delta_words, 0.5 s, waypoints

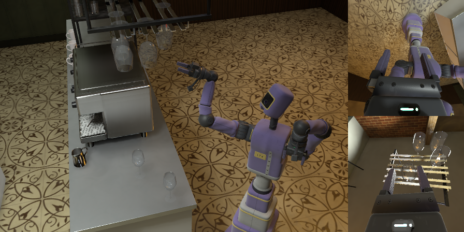R 8 844 1489, -92 -39 -7, 7 0 -100, 48. L 495 1072 1063, 0 100 1, -86 0 51, 68. Camera 1666, -1 61 79, 100 2 0

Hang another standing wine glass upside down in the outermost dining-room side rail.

R left 26 down 101 near 40 tipaway 26 cw 11 tipright 4 L down 1 near 1
